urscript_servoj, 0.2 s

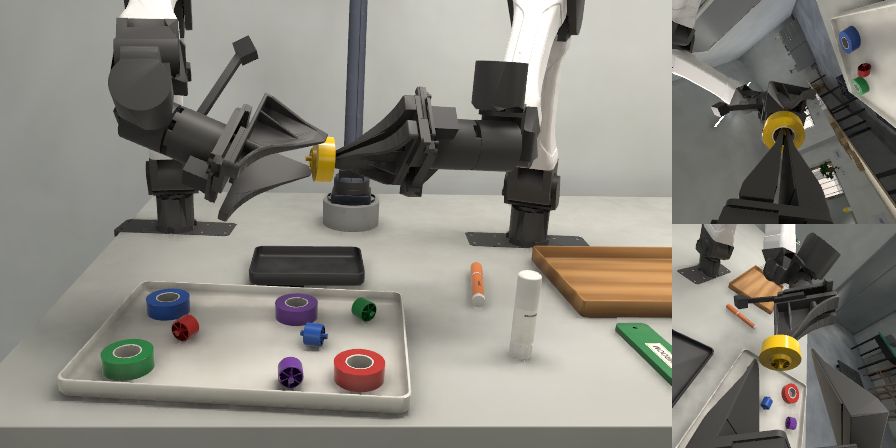R joints 15 14 103 32 26 76, 380 -37 1006, -1 93 -37, 66 29 69, 68. L joints 23 8 134 -57 36 50, 371 -5 996, 22 -97 6, 69 12 -71, 4. Camera 1082 34 1152, -95 -5 -31, -6 100 2
servoj([0.2591, 0.2409, 1.7911, 0.5627, 0.4512, 1.3205]) # right
rq_move(24) # right
servoj([0.4069, 0.1470, 2.3308, -1.0013, 0.6307, 0.8698]) # left
rq_move(240) # left

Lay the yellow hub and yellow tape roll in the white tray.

servoj([0.2475, 0.2792, 1.7434, 0.6237, 0.4036, 1.2681]) # right
rq_move(255) # left
